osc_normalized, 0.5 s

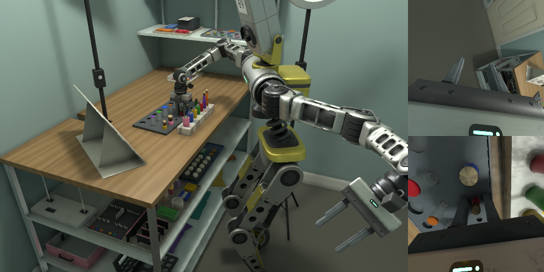R 376 -404 828, 0 -1 -100, -89 45 0, 31. L 63 757 1089, 71 4 -70, 45 -80 41, 50. Base. Camera 360 1239 1606, -6 -87 -49, -100 7 0

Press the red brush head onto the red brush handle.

[-0.002, 0.000, -0.002, 0.009, -0.001, 0.000, 0.99, 0.000, 0.000, 0.000, 0.000, 0.000, 0.000, 0.09, 0.000, 0.000, 0.000]
